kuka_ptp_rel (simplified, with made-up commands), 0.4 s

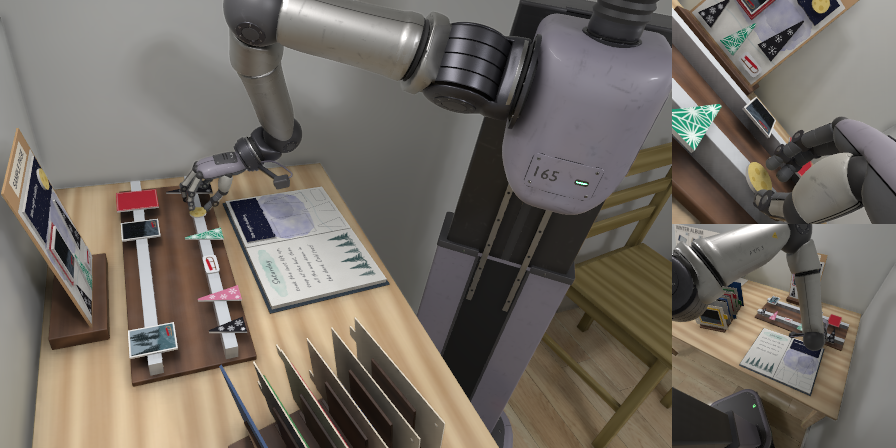R joints 129 68 -68 112 -40 82 22, 100 -562 49, 24 -29 -93, 59 -71 38, 17, tips 12 24 104, 20 54 106, 5 54 105, -8 34 55. Torso joints 835. Base. Camera 764 -127 623, -77 -20 -61, -33 94 11

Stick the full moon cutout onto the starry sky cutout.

PTP_REL {A1 -1.35, A2 -7.18, A3 -1.60, A4 1.03, A5 -3.86, A6 -10.42, A7 7.65}
GRIP(1.6)
